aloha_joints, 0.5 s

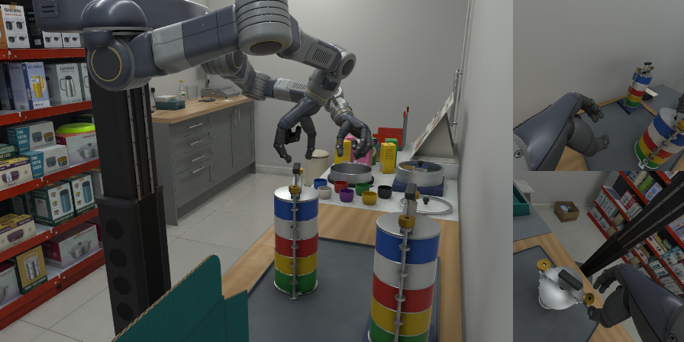R joints -8 101 -109 69 -49 95 53, 364 55 320, 12 4 -99, -94 -31 -13, 33, tips 15 23 124, 24 71 125, 6 71 125, -10 40 66, -21 39 59. L joints 89 68 -100 94 122 -47 -15, 451 248 286, -9 -70 -70, -97 21 -9, 32, tips 15 -23 124, 23 -70 125, 6 -70 125, -10 -41 66, -21 -39 59. Torso joints 781. Base. Camera 660 -882 575, -38 88 -29, 92 39 -2
[1.549, 1.192, -1.738, 1.647, 2.128, -0.828, -0.260, 0.33, 0.015, -0.023, 0.124, 0.023, -0.070, 0.125, 0.006, -0.070, 0.125, -0.010, -0.041, 0.066, -0.021, -0.039, 0.059, -0.135, 1.762, -1.896, 1.213, -0.855, 1.651, 0.929, 0.34, 0.015, 0.023, 0.124, 0.024, 0.071, 0.125, 0.006, 0.071, 0.125, -0.010, 0.040, 0.066, -0.021, 0.039, 0.059, 0.781, 0.000, 0.000, 0.000]

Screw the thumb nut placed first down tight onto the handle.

[1.549, 1.193, -1.738, 1.647, 2.127, -0.828, -0.260, 0.34, 0.015, -0.024, 0.124, 0.023, -0.070, 0.125, 0.006, -0.070, 0.125, -0.010, -0.041, 0.066, -0.021, -0.039, 0.059, -0.140, 1.719, -1.917, 1.201, -0.874, 1.623, 0.921, 0.31, 0.015, 0.024, 0.124, 0.024, 0.069, 0.125, 0.006, 0.069, 0.125, -0.010, 0.040, 0.066, -0.021, 0.039, 0.059, 0.781, 0.000, 0.000, 0.000]
